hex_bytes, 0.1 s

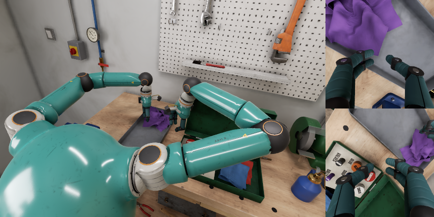R 86 507 628, -17 97 18, -35 -23 91, 25, tips 0 -22 146, 12 21 147, -12 20 147. L -60 586 793, 3 100 1, 20 0 -98, 25, tips 0 22 146, 12 -20 147, -12 -20 147. Base. Camera 665, 3 55 83, 100 -5 0

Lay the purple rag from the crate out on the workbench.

81681880E7EF7EC8C0CC98008008008008008008008008007FD7E78337FF7FA8D6CD0800800800800800800800800800800800800
